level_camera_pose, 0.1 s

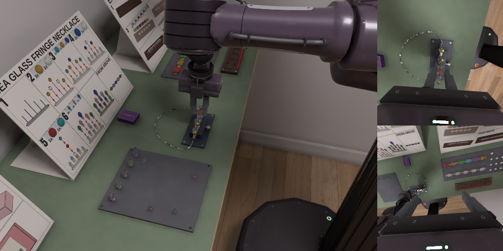R 9 363 982, 0 100 0, 35 0 94, 110. L 34 650 757, 0 100 -1, 97 -1 -26, 21. Camera 724, 0 68 73, 100 -1 0
R502591495500600500535500594110 L509663439500600499597499474021

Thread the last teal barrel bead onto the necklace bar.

L509662439
